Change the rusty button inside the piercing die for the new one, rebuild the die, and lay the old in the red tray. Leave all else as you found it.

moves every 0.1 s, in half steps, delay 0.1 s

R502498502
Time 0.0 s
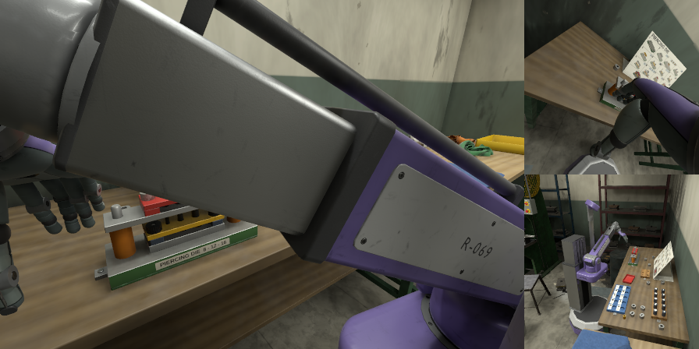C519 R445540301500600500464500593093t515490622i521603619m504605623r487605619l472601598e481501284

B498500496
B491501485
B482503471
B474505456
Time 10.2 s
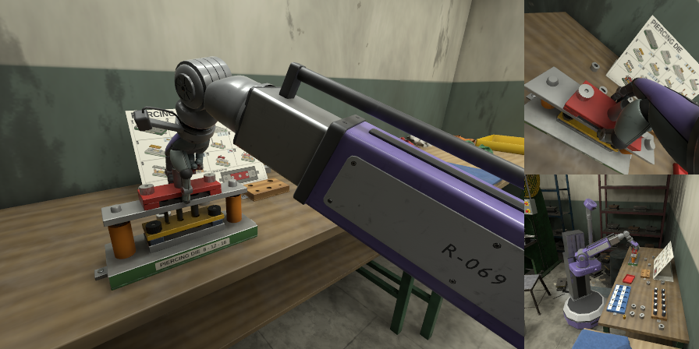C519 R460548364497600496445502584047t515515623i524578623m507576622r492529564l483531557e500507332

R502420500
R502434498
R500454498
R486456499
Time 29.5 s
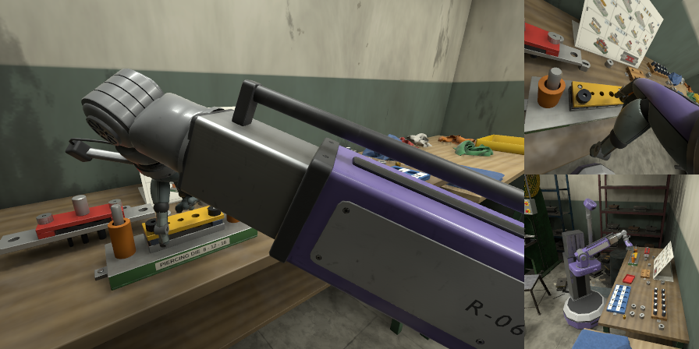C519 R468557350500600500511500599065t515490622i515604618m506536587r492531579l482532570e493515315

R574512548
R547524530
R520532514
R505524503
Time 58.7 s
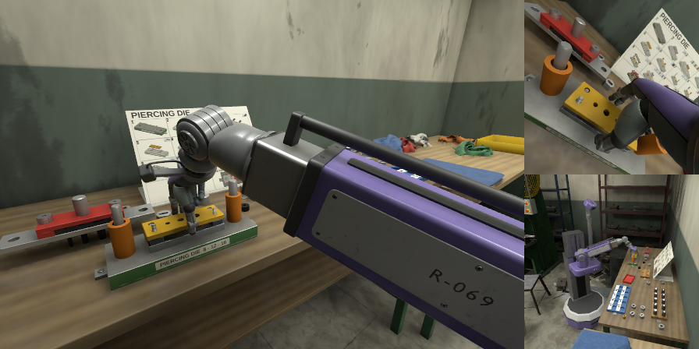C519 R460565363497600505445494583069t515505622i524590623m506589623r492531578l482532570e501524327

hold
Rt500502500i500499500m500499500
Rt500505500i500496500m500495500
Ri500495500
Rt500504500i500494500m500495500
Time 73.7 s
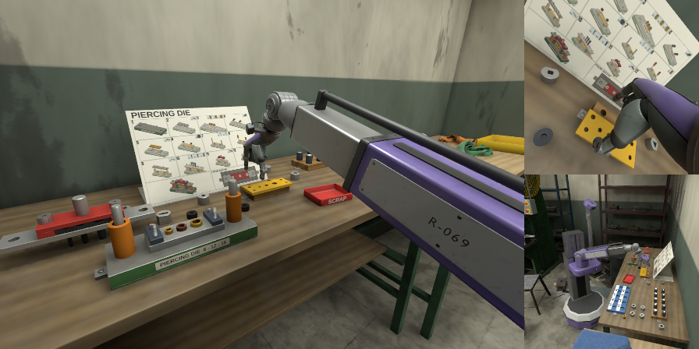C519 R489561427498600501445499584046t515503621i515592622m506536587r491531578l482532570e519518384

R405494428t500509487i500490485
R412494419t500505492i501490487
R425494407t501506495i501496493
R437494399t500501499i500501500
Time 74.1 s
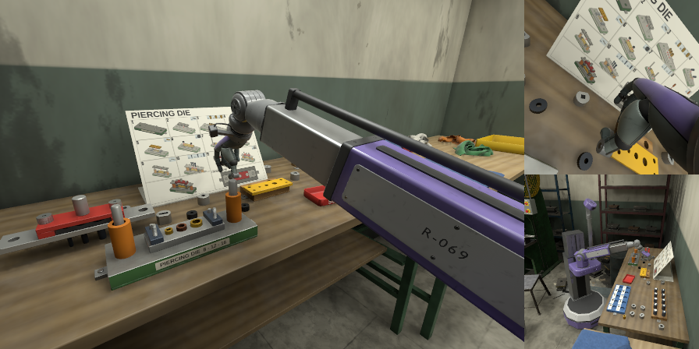C519 R471560413499600501445499583028t516514608i516579606m506536587r491531578l482532570e504517371

R451494390498500500500t501509498i501494499m500499498r500499498l501500499
R466494387t500501499i500499499m499500500r500500499l500500501
R479494381t500504500i500496499m500500499l500500501
R490494380t500499500i500501500m500501501
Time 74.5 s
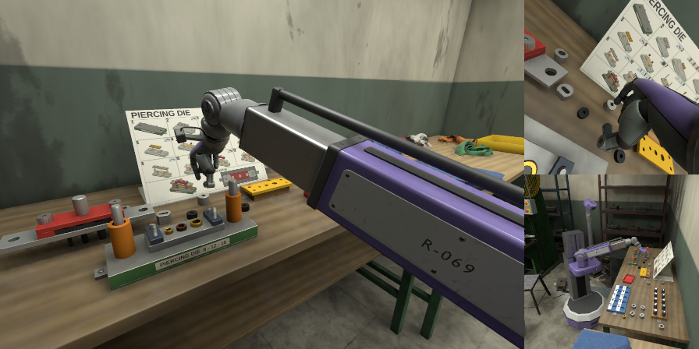C519 R461559392500600500445499583021t516520606i516576605m506536586r491531578l482532570e498516352

R502494382t500499500i500501500
R508496389
R510496408
R510496433498500498500
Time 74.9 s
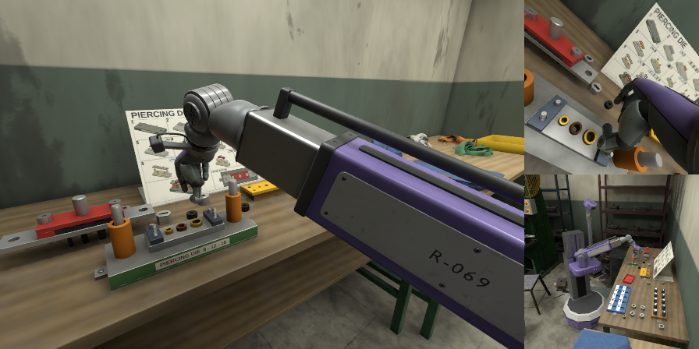C519 R461558370499600501445499583023t516519606i516577605m506537587r491531578l482532570e500517333

R505498464
hold
hold
hold
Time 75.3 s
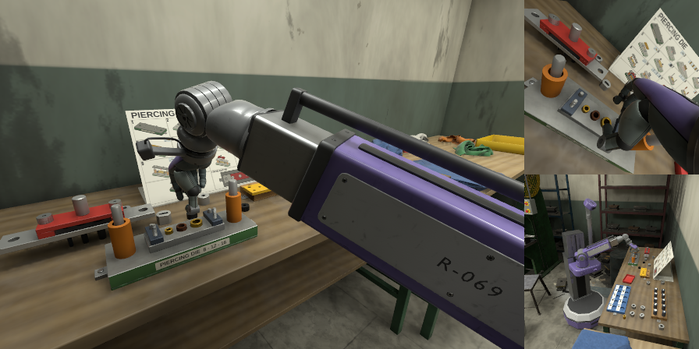C519 R462558363501600500445500583023t516519606i516577605m506537587r491531578l482532570e500517329

hold
hold
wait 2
R498514500t500503499i500496500
R492530498t501504498i501495500
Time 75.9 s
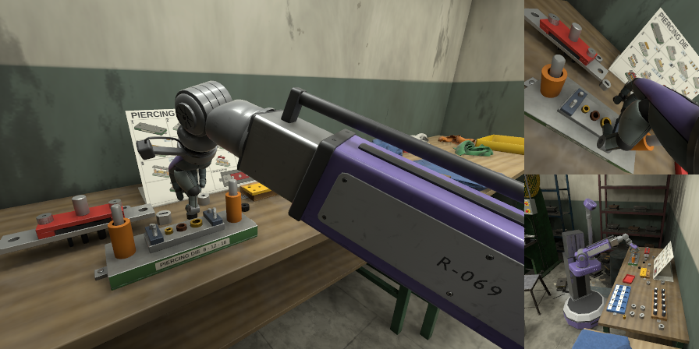C519 R462559363501600500445500583022t516519606i516577605m506537587r491531578l482532570e500517330

R488542498t501504498i501495500
R490540498t501504499i501495500
R494538499i500496499m500499499
R496532499t501510497i502489495m500498496r500499497l501500498
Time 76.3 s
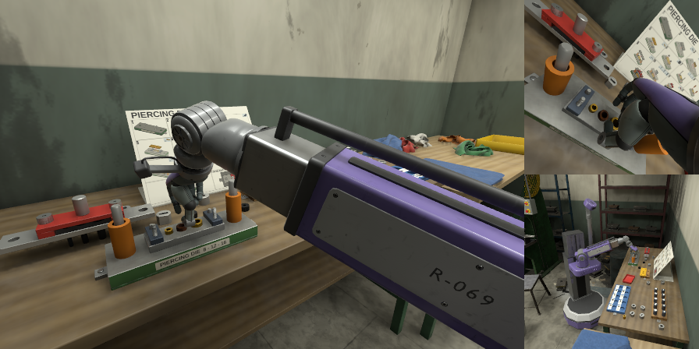C519 R459567363501600500445500583014t517524604i518570605m506536587r491531578l482532570e498524329

R498526500t500501500i500499500m500500501r500499500l501500501
R500520500t500503499i500496499m500500499r500500499l501500500
R502512498t500496501i499505502m500501502r500501501l500501502
hold
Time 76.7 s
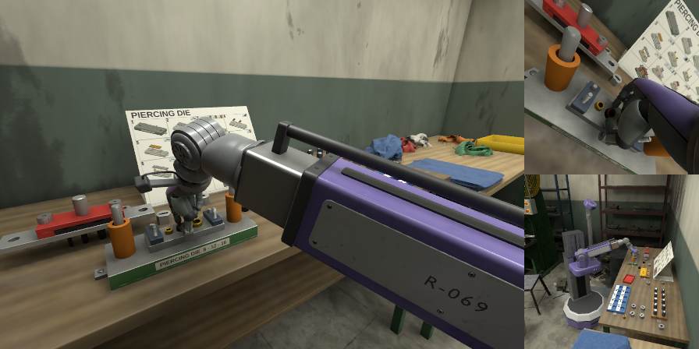C519 R459572363501600500445500583008t517528603i518566604m506536585r491531578l482532570e498528329

hold
Ri499503501
hold
Rt500503500i500498501
Rt500505500i501496500
hold
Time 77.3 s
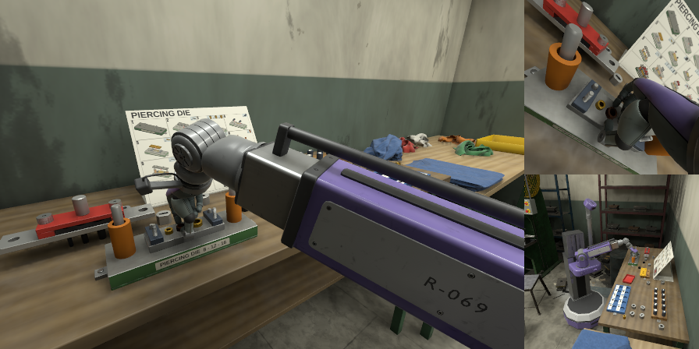C519 R459572363500600500445500583010t518527604i518568605m506536587r491532579l482533571e498528329

R502500500t500503500i500496500
Rt500502500i500496500
Rt500502500i500501501
Rt500499500i500499500
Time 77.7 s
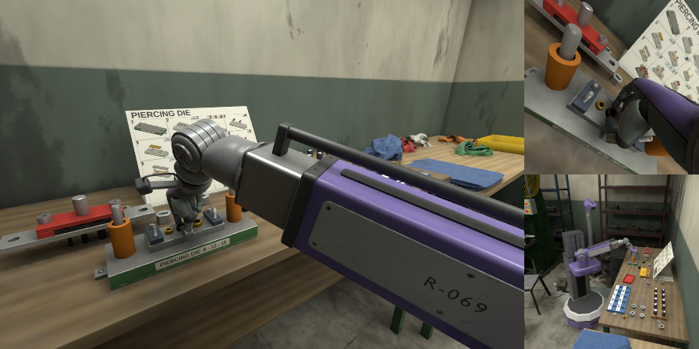C519 R459572363500600500445500583005t518531604i518565605m506536587r491532579l482533571e498528329

Rt501510495i502488494m500499498r500499497l501499498
Rt503522487i505477484m500498496r500499496l501499496
Rt504529480i507472476m500498496r500499496l502499496
Ri507474478m500498496r500499496l502500496
Rt504531476i506475479m500498496r500499496l502500496
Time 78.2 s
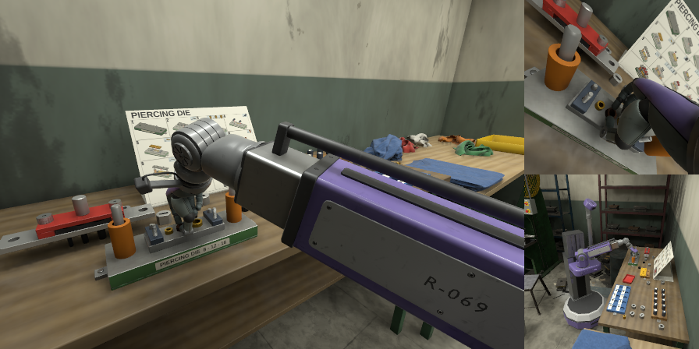C519 R459572363501600500445500583000t518532605i519561602m506534582r492531575l483531566e498527329

Rm500499496r500499496l501499496
Rm500499496r500499496l501499496
Ri506474478m500499496r500499496l500499496
Rt504530475m500499496r500499496
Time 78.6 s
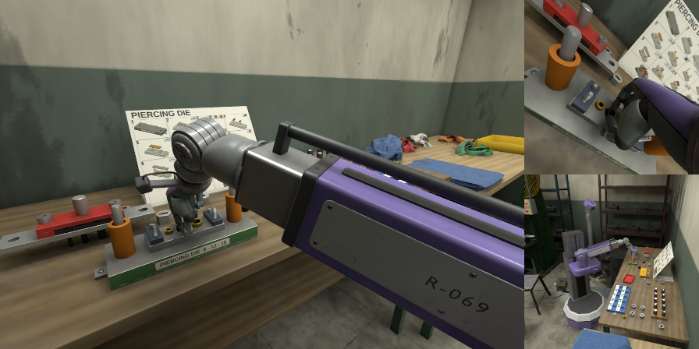C519 R459571363500600500445500583000t518533605i519562603m507532577r492529570l484530560e498527329

Rm500499496r500499496l500500498
Rt504529474m500499496r500500496l501501498
Rm500500497r500500496
R502504500500498502500
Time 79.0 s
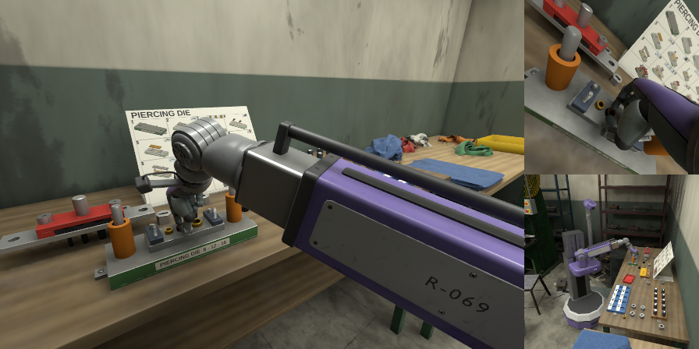C519 R459571363500600500445500583000t518534605i519562603m507531572r492529566l484531557e498527329

R500502502502484502500m500501498r500500497
R500502502502470500500
R500502502500460500500
R500500502500458500500
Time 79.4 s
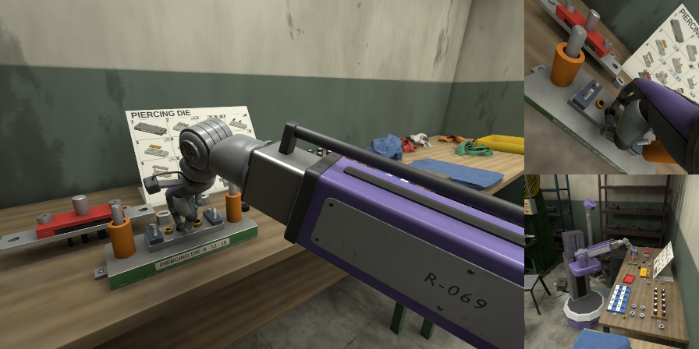C519 R459571363500600500432500573000t520534605i519562603m507532570r492529565l484531557e501527332

R500500502500458500500
R500500500500464500500
R500498500500488500500
R500498498500518500500
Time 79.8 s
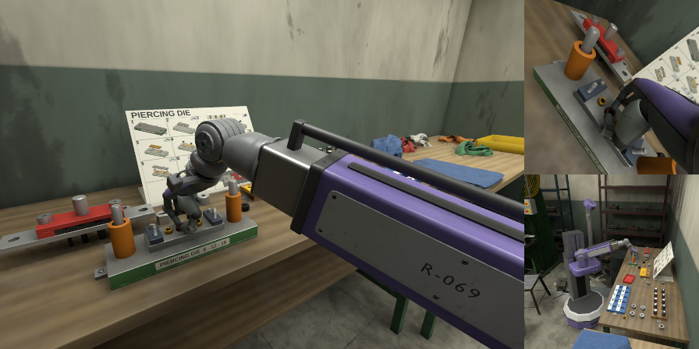C519 R459571363500600500418500558000t523534605i519562603m507532570r492529565l484531557e504527336

R500498498500536500500
R500498498500540500500
R500496500500542500500t500528472i506473478m500500499
R502496500502542500500
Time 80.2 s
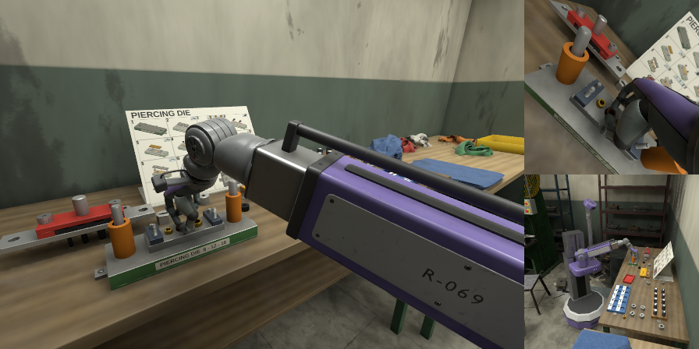C519 R459571363500600500435500576000t519535605i519562604m507532570r492529565l484531557e501527331

R502496500502542500500
R502496500500542500500
R502496500500544500500
R502496502500544500500t503526474i507471475
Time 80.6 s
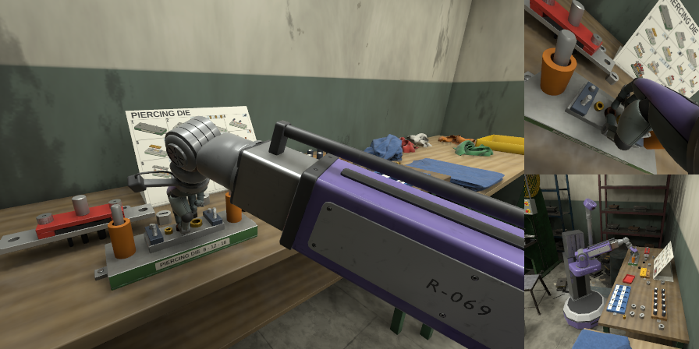C519 R459571362500600500459500591000t518536604i519563605m507532570r492529565l484531557e496527327

R502496502500542500500
R502494502500536500500
R502494502500512500500
R502494502500484500500
